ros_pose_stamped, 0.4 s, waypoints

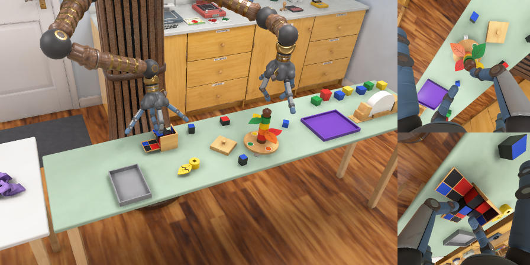R 541 -77 74, 37 -2 -93, 93 -1 37, 39, tips 0 -30 179, 145 0 159, 0 29 179, -146 0 158. L 749 399 266, 1 0 -100, -11 -99 0, 47, tips 0 33 179, 146 0 157, 0 -33 178, -146 0 157. Base. Camera 1811 -499 1080, -71 35 -61, 42 91 4
right_pose: {position: {x: 0.5406, y: -0.0774, z: 0.0740}, orientation: {x: 0.698, y: 0.690, z: 0.129, w: 0.140}}
right_gripper: {position: 0.0390}
right_thumb: {thumb_x: 0.0000, thumb_y: -0.0295, thumb_z: 0.1792}
right_index: {index_x: 0.1447, index_y: -0.0001, index_z: 0.1585}
right_middle: {middle_x: 0.0001, middle_y: 0.0291, middle_z: 0.1789}
right_ring: {ring_x: -0.1459, ring_y: 0.0000, ring_z: 0.1576}
left_pose: {position: {x: 0.7491, y: 0.3993, z: 0.2662}, orientation: {x: 0.998, y: -0.058, z: 0.004, w: 0.002}}
left_gripper: {position: 0.0470}
left_thumb: {thumb_x: 0.0000, thumb_y: 0.0334, thumb_z: 0.1787}
left_index: {index_x: 0.1463, index_y: 0.0000, index_z: 0.1573}
left_middle: {middle_x: 0.0000, middle_y: -0.0332, middle_z: 0.1784}
left_ring: {ring_x: -0.1463, ring_y: 0.0000, ring_z: 0.1572}
base: {forward: 0.0000, left: 0.0000, turn_left: 0.000}

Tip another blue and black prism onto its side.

right_pose: {position: {x: 0.5395, y: -0.0545, z: 0.1086}, orientation: {x: 0.604, y: 0.779, z: 0.107, w: 0.131}}
right_gripper: {position: 0.0457}
right_thumb: {thumb_x: 0.0000, thumb_y: -0.0324, thumb_z: 0.1790}
right_index: {index_x: 0.1454, index_y: -0.0001, index_z: 0.1578}
right_middle: {middle_x: 0.0002, middle_y: 0.0325, middle_z: 0.1789}
right_ring: {ring_x: -0.1452, ring_y: 0.0000, ring_z: 0.1581}
left_pose: {position: {x: 0.7487, y: 0.3988, z: 0.2666}, orientation: {x: 0.998, y: -0.058, z: 0.004, w: 0.002}}
left_gripper: {position: 0.0469}
left_index: {index_x: 0.1464, index_y: 0.0000, index_z: 0.1575}
left_middle: {middle_x: 0.0000, middle_y: -0.0333, middle_z: 0.1784}
left_ring: {ring_x: -0.1465, ring_y: 0.0000, ring_z: 0.1575}
base: {forward: 0.0001, left: 0.0000, turn_left: 0.000}
